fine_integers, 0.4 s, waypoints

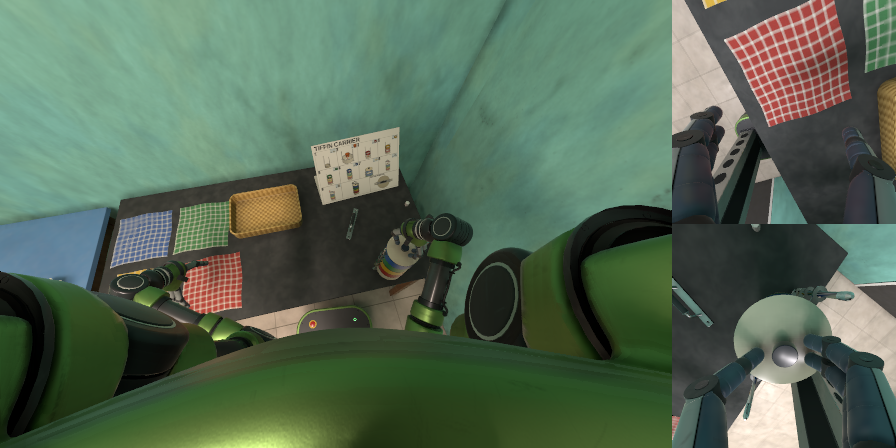R 332 -275 263, -4 -2 -100, -73 -68 5, 43, tips 0 -31 146, 12 29 147, -12 30 147. L 298 472 204, 0 0 -100, 94 -35 0, 126, tips 0 75 145, 12 -74 147, -12 -74 147. Base. Camera 93 -6 1002, 43 -5 -90, -11 -99 0
33249,-27476,26266,28438,-12409,-428,4321,0,-3063,14563,1152,2946,14670,-1151,2991,14691,29810,47158,20392,25756,17961,4,12610,0,7519,14543,1152,-7408,14653,-1151,-7408,14653,0,0,0

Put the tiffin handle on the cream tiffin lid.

33698,-27433,29278,28490,-12210,-501,4369,0,-3104,14563,1152,2965,14668,-1151,3052,14682,29792,47155,20403,25763,17965,5,12610,0,7519,14542,1151,-7410,14652,-1152,-7410,14652,3,12,0
